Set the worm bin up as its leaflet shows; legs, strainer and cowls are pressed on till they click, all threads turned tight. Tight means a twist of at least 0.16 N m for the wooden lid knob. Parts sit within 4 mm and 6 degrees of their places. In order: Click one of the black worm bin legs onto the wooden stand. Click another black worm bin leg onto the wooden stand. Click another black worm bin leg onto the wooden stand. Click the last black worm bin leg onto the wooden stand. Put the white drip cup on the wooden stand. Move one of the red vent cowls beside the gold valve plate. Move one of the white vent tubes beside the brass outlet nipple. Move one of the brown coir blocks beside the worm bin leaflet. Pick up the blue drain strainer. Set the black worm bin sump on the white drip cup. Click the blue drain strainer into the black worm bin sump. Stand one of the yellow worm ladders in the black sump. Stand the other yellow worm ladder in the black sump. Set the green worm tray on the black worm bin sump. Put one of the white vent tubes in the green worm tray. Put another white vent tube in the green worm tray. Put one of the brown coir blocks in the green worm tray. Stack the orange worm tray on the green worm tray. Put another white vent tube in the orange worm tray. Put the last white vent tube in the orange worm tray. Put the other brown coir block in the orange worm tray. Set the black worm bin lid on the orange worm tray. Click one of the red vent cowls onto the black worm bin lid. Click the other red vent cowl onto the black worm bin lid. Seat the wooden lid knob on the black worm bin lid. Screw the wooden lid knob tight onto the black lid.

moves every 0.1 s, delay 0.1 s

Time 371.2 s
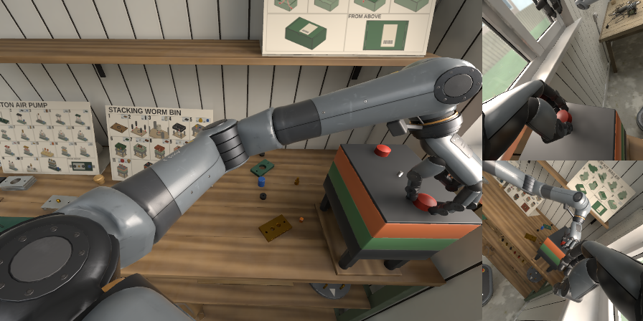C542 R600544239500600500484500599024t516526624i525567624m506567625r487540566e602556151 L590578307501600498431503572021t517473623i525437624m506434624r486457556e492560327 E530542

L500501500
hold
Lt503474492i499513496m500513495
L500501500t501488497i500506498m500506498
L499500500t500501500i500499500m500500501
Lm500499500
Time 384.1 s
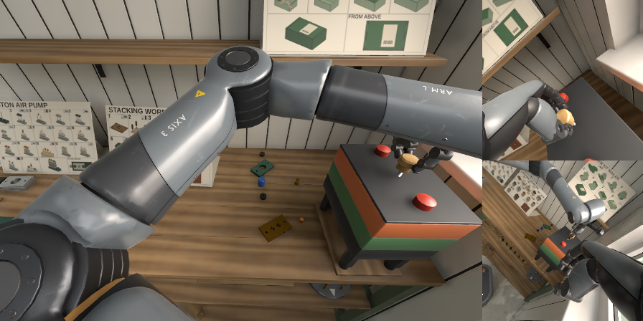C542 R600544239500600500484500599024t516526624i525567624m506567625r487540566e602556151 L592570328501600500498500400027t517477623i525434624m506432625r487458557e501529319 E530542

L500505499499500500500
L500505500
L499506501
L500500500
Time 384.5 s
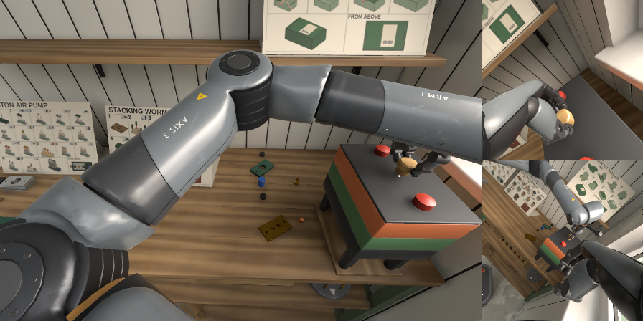C541 R600544239500600500484500599024t516526624i525567624m506567625r487540566e602556151 L592573327501600499498499400027t517477623i525434624m506432625r486457556e502530320 E530542

hold
hold
hold
hold
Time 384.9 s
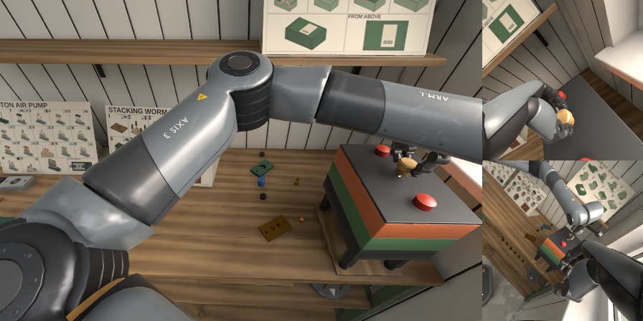C542 R600544239500600500484500599024t516526624i525567624m506567625r487540566e602556151 L592572327501600499498499400027t517476623i525434624m506432625r486457556e502530319 E530542

hold
L499500500500502500500
L499500500500514500500
L500500500500528500500
L499500500499539500500
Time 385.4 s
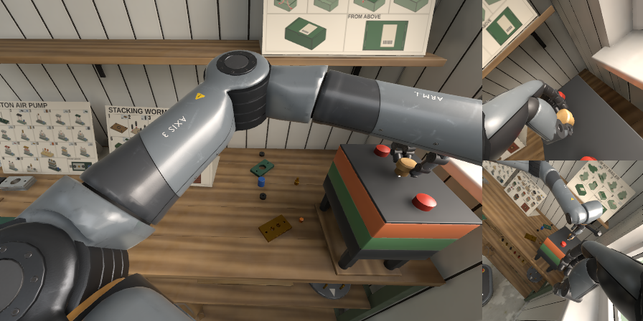C541 R600544239500600500484500599024t516526624i525567624m506567625r487540566e602556151 L592572327500600499477499403027t517477623i525434624m506432625r486457556e497530323 E530542

L499500500499547500500e466506520
L500500500499551500500
L500500499499551500500
L500499499499551499500e477512511
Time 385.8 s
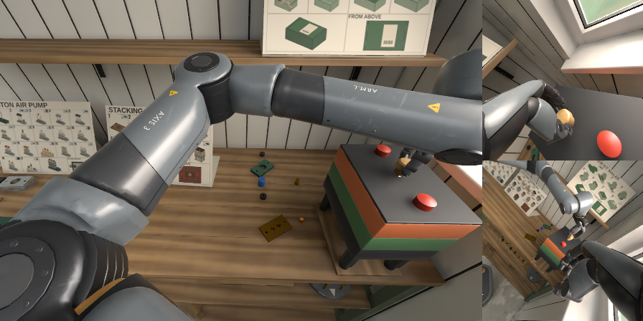C542 R600544239500600500484500599024t516526624i525567624m506567625r487540566e602556151 L592572327499600499424498435027t517477623i525434624m506432625r486457556e484534330 E530542

L500499500499551499500
L499499501499551500500
L500500500499551500500
L500500500499551500500
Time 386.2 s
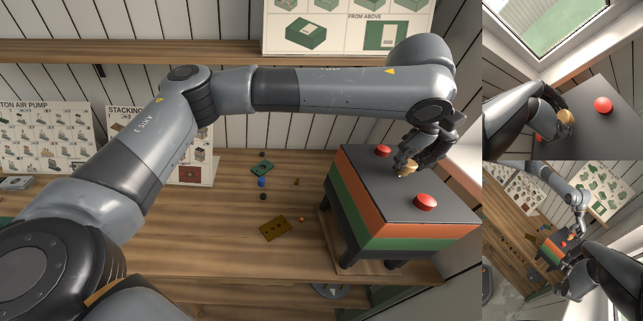C542 R600544239500600500484500599024t516526624i525567624m506567625r487540566e602556151 L592571327498600500400498505027t517477623i525434624m506433625r486457556e482540332 E530542

L500500500499552500500
L500499500499551500500
L501499499499550501500
L501499499499545501500
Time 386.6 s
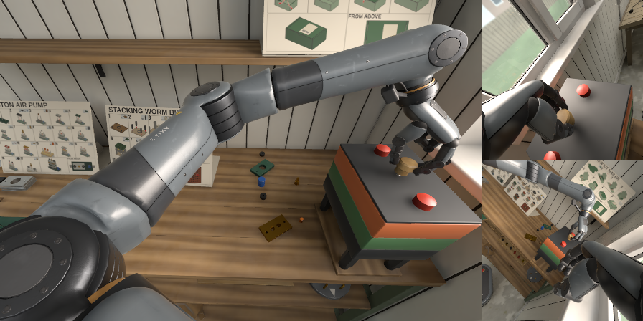C542 R600544239500600500484500599024t516526624i525567624m506567625r487540566e602556151 L592571328499600501431499572027t517476623i525434624m506433625r486457556e498543325 E530542

L500500499499536501500
L500501498500521501500
L499501498500507501500
hold
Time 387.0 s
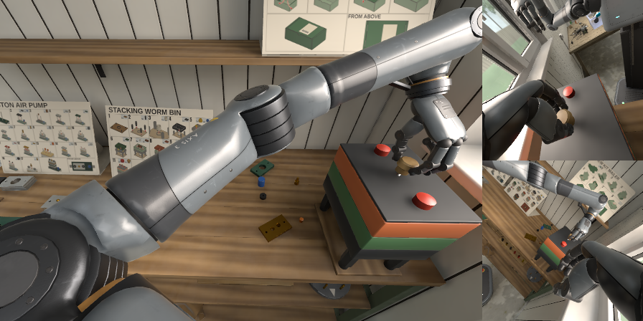C541 R600544239500600500484500599024t516526624i525567624m506567625r487540566e602556152 L592571327499600501468499595027t518477623i525434624m506433625r486457556e510539315 E530542

hold
hold
hold
L501499499
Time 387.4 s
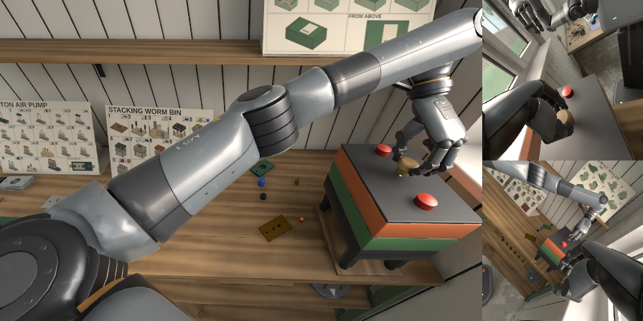C542 R600544239500600500484500599024t516526624i525567624m506567625r487540566e602556151 L592572327499600501467499595027t518477623i525434624m506433625r486457556e510539315 E530542

L500499498
hold
hold
hold
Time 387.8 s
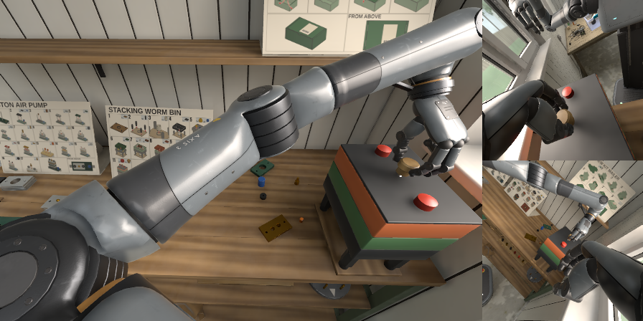C542 R600544239500600500484500599024t516526624i525567624m506567625r487540566e602556151 L592572327499600501467499595027t518477623i525434624m506433625r486457556e510539315 E530542

L500499500t501484496i499508498m500508497
Lt500499500i500501500m500501500
L500499500t500501500i500499500m500499500
L500499500500498500500t500501500i500498500m500498500
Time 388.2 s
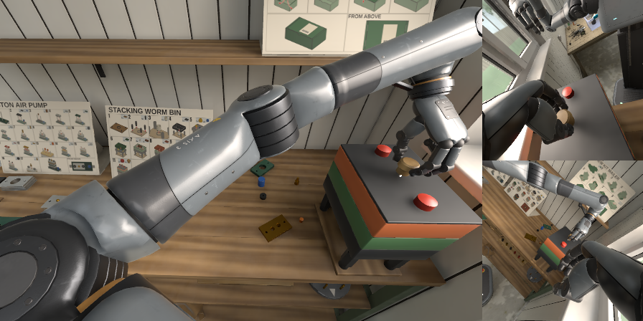C542 R600544239500600500484500599024t516526624i525567624m506567625r487540566e602556151 L592571327499600501467499595029t517479624i525433625m506432625r486457556e510539315 E530542

L500499500500486500500t500501500i500498500m500498500e480504519
L500500501500472500500t500502500i500497500m500498500
L499501501500461500500t500506500i501493500m500493500r500502504
L498501500500452499500t500504500r500503506
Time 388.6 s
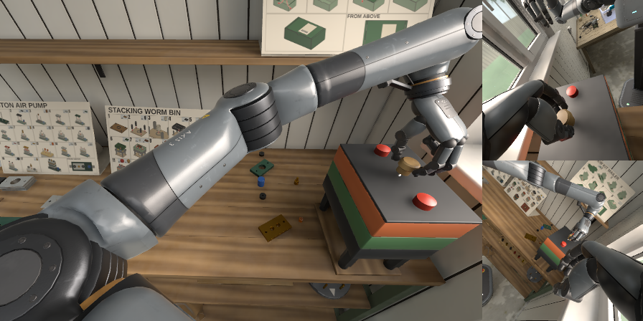C541 R600544239500600500484500599024t516526624i525567624m506567625r487540566e602556151 L592571327498600501442498582034t517480624i526430625m506429625r486457556e497542325 E530542

L499501499500449499500t500502500m500496499r500502507e451496523
L500500498500448499500t500499500r500501506
L501500498500449499500r500500504
L501500499500449499500
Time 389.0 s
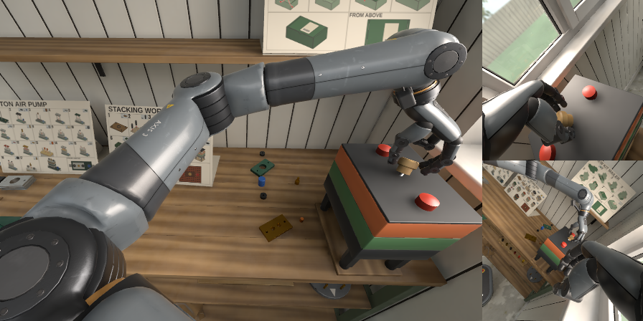C542 R600543239500600500484500599024t516526624i525567624m506567625r487540566e602556151 L592571327498600500401498511042t517483624i526424625m506424624r487460565e481537332 E530542

L501500500500449499500r500500501
L500500501501449499500r500500501
L500500501501448499500
L501500500501448499500
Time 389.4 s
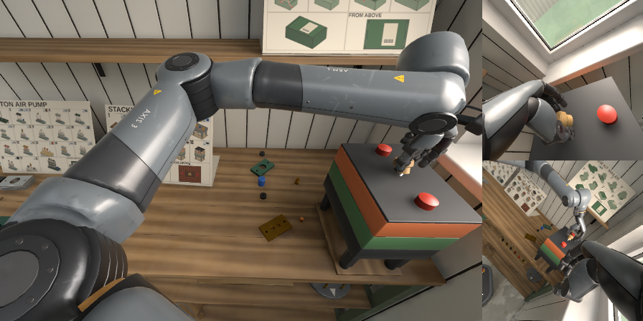C542 R600543239500600500484500599024t516526624i525567624m506567625r487540566e602556151 L592571327499600498415498447042t517483624i526424625m506424624r487460566e483530330 E530542

L501500500501449500500e533487483
L501500500501450501500
L500499500501456501500
L499500500501465501500
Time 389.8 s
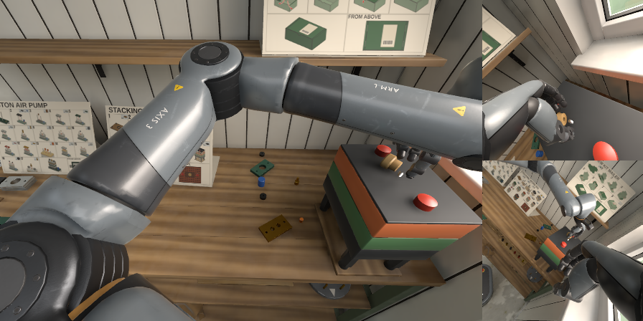C541 R600544239500600500484500599024t516526624i525567624m506567625r487540566e602556151 L592572327501600498474498404042t517483624i526424625m506424624r487460567e497528322 E530542

L499500500501480500500
hold
hold
L499499501500500501500
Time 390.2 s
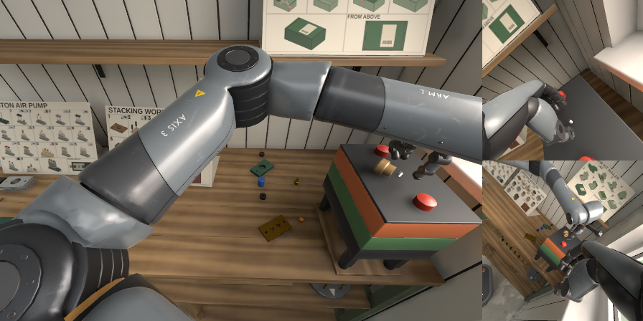C542 R600544239500600500484500599024t516526624i525567624m506567625r487540566e602556151 L592571327502600499498499400042t517483624i526424625m506424624r487460567e501528319 E530542

hold
hold
hold
hold
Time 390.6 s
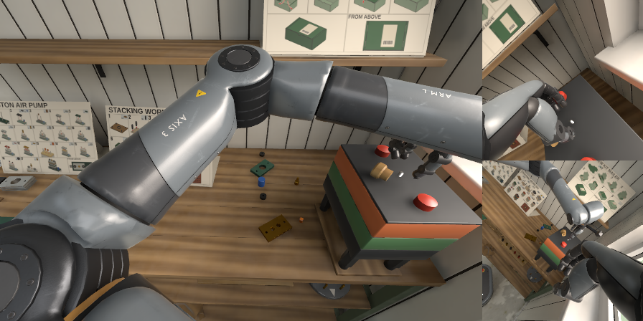C541 R600544239500600500484500599024t516526624i525567624m506567625r487540566e602556151 L592571327501600499498499400042t517483624i526424625m506424624r487460567e501528319 E530542

hold
hold
hold
hold
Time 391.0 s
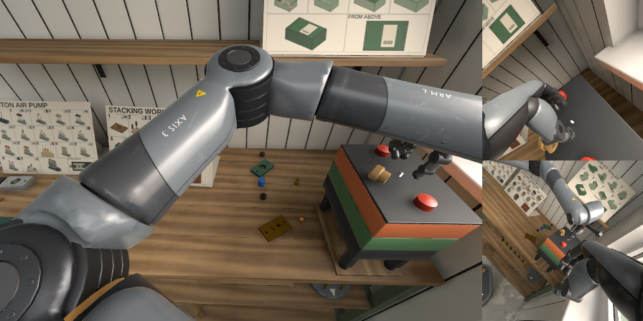C542 R600544239500600500484500599024t516526624i525567624m506567625r487540566e602556151 L592571327501600499498499400042t517483624i526424625m506424624r487460567e501528319 E530542

hold
hold
hold
L500491500e499494498
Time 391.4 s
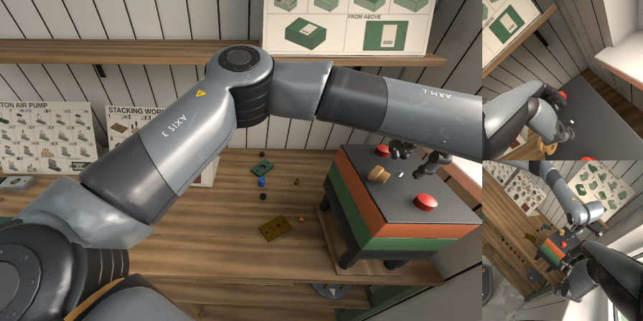C542 R600544239500600500484500599024t516526624i525567624m506567625r487540566e602556151 L592571327501600499498499400042t517483624i526424625m506424624r487460567e501528319 E530542

L500480500e499489496
L500470499e500486494
L500465499e501484492
L500469500
